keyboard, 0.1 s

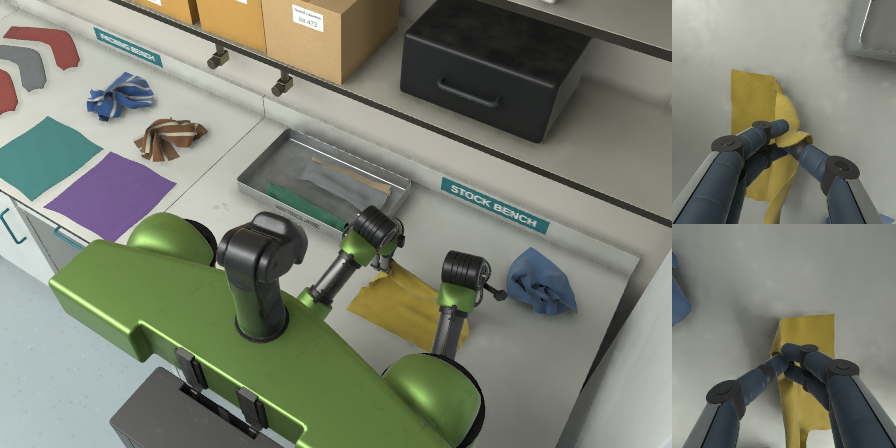R 289 1312 835, 1 100 1, -58 2 -81, 0, tips 0 -4 146, 12 6 147, -12 6 146. L 106 1315 955, 0 100 1, 49 -1 87, 0, tips 0 2 145, 12 -4 147, -12 -1 146. Base. Camera 1437, -1 77 64, 100 1 0

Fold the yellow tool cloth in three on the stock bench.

R> d5 f7 w7 k1 L> d4 f7 w7 k1
